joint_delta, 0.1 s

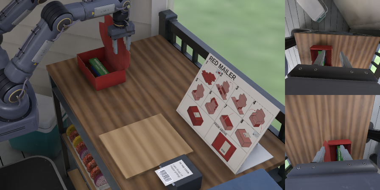R joints -15 42 -3 62 -18 81 -75, 576 -146 1084, 0 0 -100, -100 -2 0, 51. L joints -33 59 -72 48 -143 -93 73, 609 187 1108, 0 -1 -100, 100 -4 0, 48. Torso joints 547. Base. Camera -73 -1542 2043, 37 69 -62, 88 -47 1

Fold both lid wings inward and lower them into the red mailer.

R511558501349501584465500 L499499500501500500500500 B500500500
